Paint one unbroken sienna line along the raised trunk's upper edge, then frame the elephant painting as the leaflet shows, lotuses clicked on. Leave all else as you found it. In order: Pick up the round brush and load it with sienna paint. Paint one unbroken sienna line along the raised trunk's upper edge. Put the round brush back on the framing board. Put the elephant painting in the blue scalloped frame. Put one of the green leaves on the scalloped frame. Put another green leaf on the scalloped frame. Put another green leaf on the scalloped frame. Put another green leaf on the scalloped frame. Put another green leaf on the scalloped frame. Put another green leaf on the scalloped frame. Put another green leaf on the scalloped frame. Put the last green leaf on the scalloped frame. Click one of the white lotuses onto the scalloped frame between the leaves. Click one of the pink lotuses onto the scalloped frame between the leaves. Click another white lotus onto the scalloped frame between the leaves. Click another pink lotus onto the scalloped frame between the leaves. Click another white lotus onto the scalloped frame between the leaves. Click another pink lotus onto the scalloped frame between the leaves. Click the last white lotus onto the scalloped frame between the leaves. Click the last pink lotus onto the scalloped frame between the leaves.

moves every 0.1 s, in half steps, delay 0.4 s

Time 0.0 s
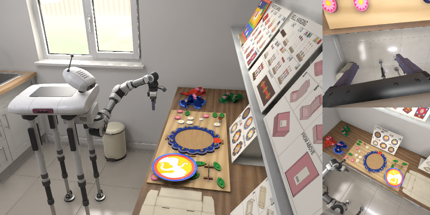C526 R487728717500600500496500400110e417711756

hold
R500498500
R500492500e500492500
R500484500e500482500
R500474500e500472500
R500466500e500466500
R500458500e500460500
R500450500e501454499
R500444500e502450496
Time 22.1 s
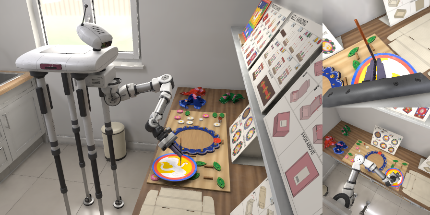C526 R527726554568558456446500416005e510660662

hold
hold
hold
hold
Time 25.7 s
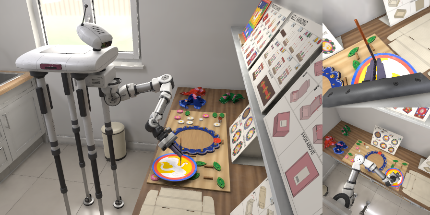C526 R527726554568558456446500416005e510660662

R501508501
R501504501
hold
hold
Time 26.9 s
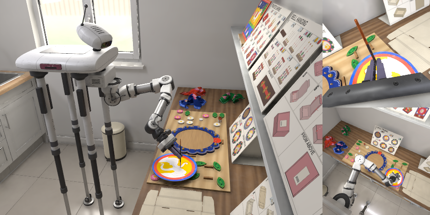C526 R527729554568558455446499416005e511662662

R510504507
R515504510
R515504510
R515504510
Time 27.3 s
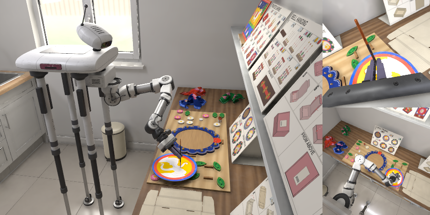C526 R527729554568558455446499416005e511662662

R514504512
R514504512
R512504513
R510504513
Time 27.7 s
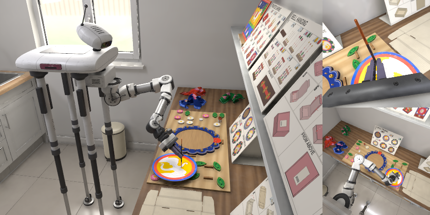C526 R529729556568558455445499416005e510662665

R510504513
R508504514
R510504516
R510504516
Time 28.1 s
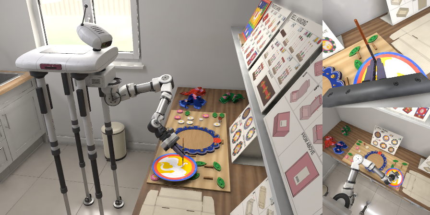C526 R531729558568558455446499416005e510661667

R508504514
R507504513
R507504513
R507504513
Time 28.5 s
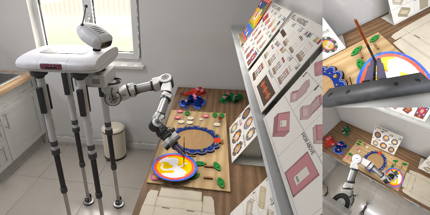C526 R532729560568558455446499416005e510661670

R508504512
R508504509
R510502507
R507498504
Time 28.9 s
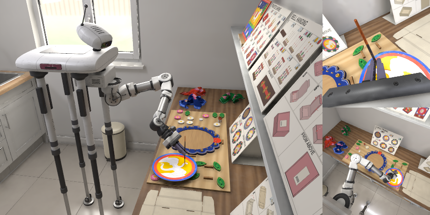C526 R534729563568558455446499416005e509661672

R503494503
R500490500
R500488500
R500492500
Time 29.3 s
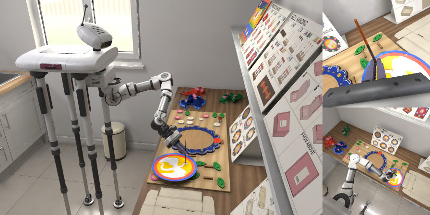C526 R535729564568558455446499416005e509660673

R500496500
hold
hold
hold
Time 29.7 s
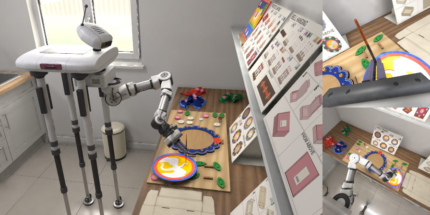C526 R535727564568558456446500416005e509659674

hold
hold
hold
hold
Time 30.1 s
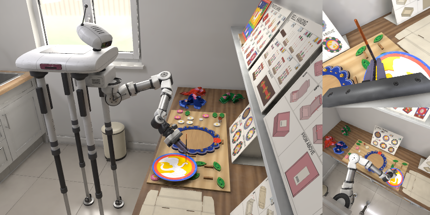C526 R535726564568558456446500416005e509659674

hold
hold
hold
R500482500
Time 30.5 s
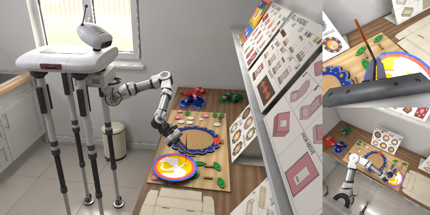C526 R535727564568558456446500416005e509659674

R501466499499500501500
R509460497497496508500
R517466495494488514500
R526482492491482520500
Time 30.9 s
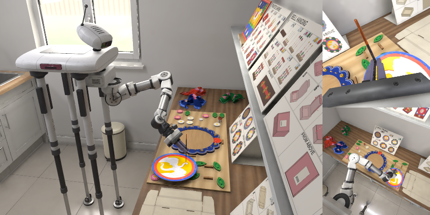C526 R535727564568558456446500416005e509659674

R530496491488478525500
R531506489488476528500
R531506489488474528500
R530508491487476527500
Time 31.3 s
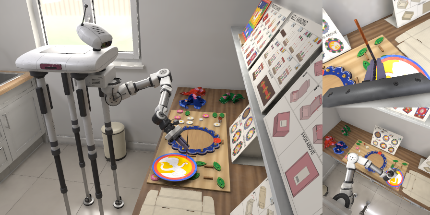C526 R538719564566562458450494413005e507654674

R530508494487476527500
R530510494488476528500
R528510492488476528500
R527512494489476527500
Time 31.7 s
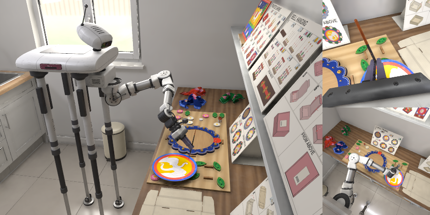C526 R543720562561570462466480408005e509657672

R526512495488474525500
R524512493487474527500
R524514493488476528500
R521516493488476528500
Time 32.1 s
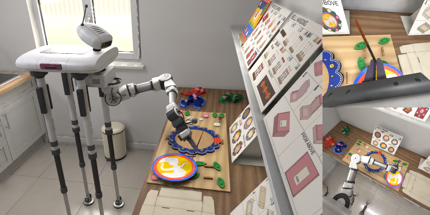C526 R549722560553578466487468406005e510662670

R520516492487476527500
R519516493487476527500
R520516495488476528500
R517516495489476527500
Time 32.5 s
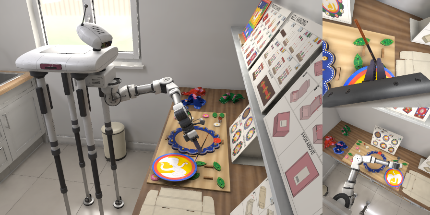C526 R555725559542585468513460410005e511668666

R516516493489476527500
R513516493487474527500
R513516493487474527500
R512518492487476527500
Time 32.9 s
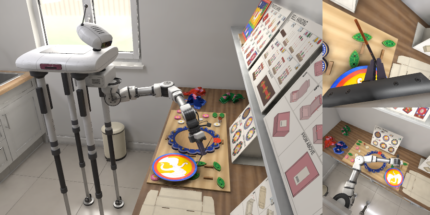C526 R559728557530589467537457417005e512673662

R510518490488476528500
R510518490488476528500
R507518490488476528500
R506518489488476525500
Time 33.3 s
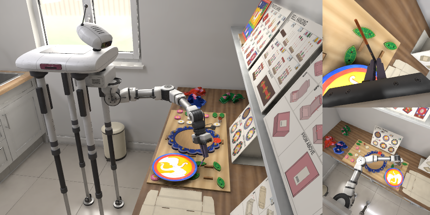C526 R561731556519591464558460429005e512679659

R506516489488474525500
R505516487487474527500
R505516487488476528500
R502516484488476528500
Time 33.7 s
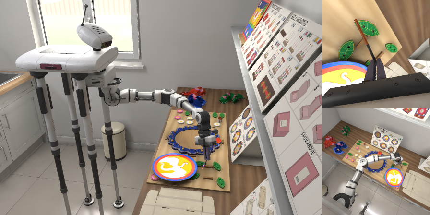C526 R563734554508591459574467442005e512683657

R502514484488476528500
R499516484487476527500
R499516484488476525500
R499526487491480520500
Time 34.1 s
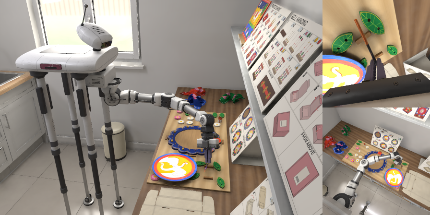C526 R564738552499588452588478459005e512688654

R502534490493486515500
R500542494
R500540497
R499526499500498500500
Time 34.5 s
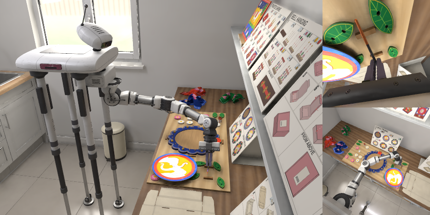C526 R564742548491582444597495477005e511694651

hold
R501500501500500500500
hold
R500500500
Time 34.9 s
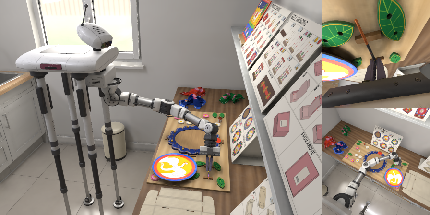C526 R564749547489580441598500482005e510698649

hold
hold
hold
hold
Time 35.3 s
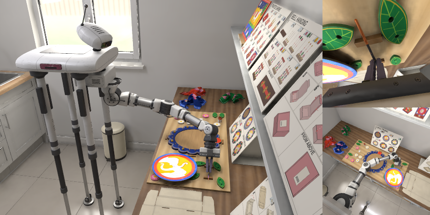C526 R564750547489580441598500482005e510698649

hold
hold
hold
hold
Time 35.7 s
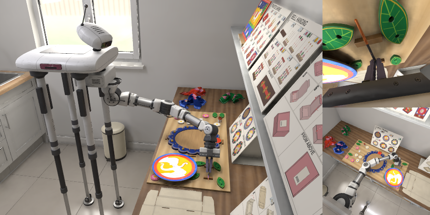C526 R564750547489580441598500482005e510698649

hold
hold
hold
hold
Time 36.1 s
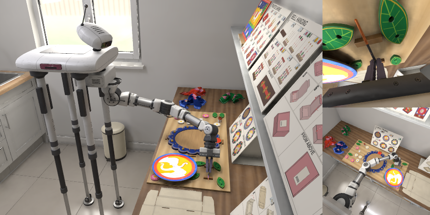C526 R564750547489580441598500482005e510698649

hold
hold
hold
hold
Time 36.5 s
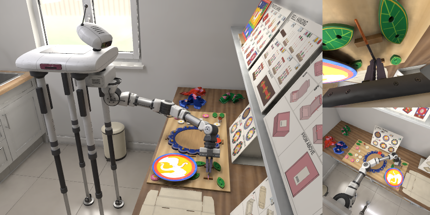C526 R564750547489580441598500482005e510698649

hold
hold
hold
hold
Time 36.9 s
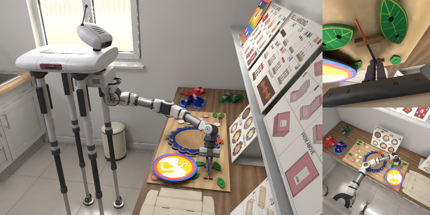C526 R564750547489580441598500482005e510698649

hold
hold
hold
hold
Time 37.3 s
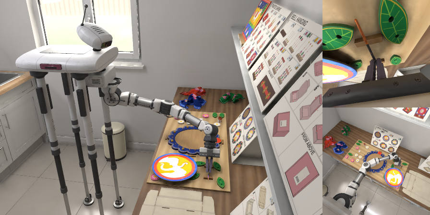C526 R564750547489580441598500482005e510698649

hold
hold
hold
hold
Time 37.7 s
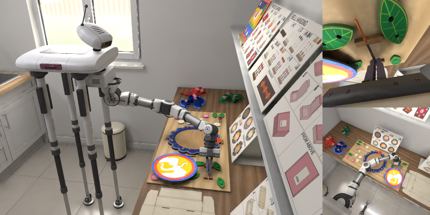C526 R564750547489580441598500482005e510698649

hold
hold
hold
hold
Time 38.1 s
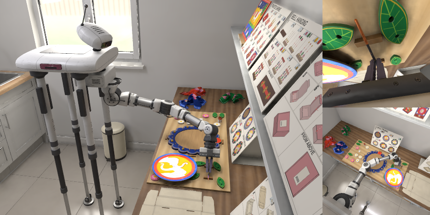C526 R564750547489580441598500482005e510698649

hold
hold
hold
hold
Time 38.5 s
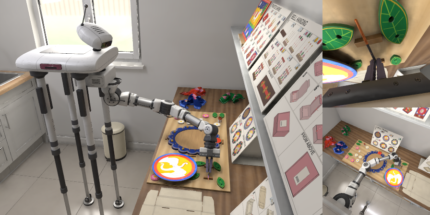C526 R564750547489580441598500482005e510698649

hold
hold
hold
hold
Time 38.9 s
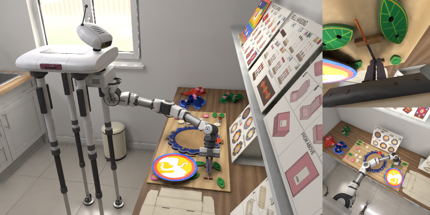C526 R564750547489580441598500482005e510698649

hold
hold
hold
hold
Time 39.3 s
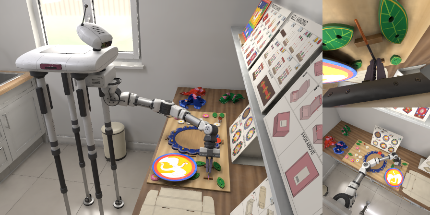C526 R564750547489580441598500482005e510698649

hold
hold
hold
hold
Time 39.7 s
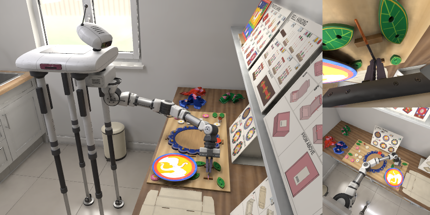C526 R564750547489580441598500482005e510698649

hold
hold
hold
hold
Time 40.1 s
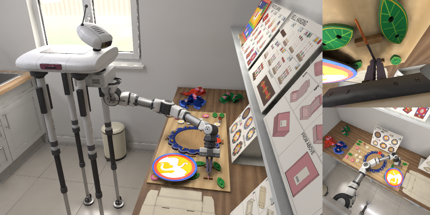C526 R564750547489580441598500482005e510698649

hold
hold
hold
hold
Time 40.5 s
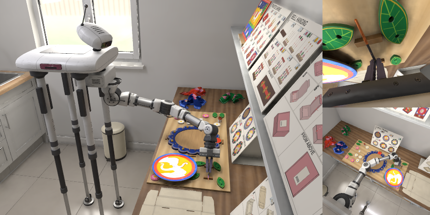C526 R564750547489580441598500482005e510698649

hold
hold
R500506500
R500510500
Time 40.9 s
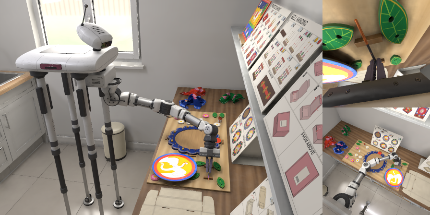C526 R564750547489580441598500482005e510698649

R500512500
R500510500500500500517
R500508500
hold
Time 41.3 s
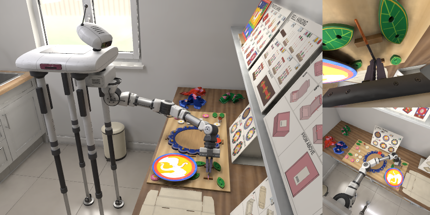C526 R564750547489580441598500482005e510698649

hold
hold
hold
R500498503
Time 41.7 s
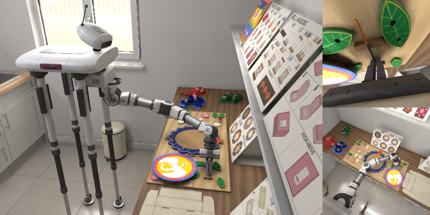C526 R564752547489580441598500482012e510699649

R501488510
R502476517
R505458526
R505444528
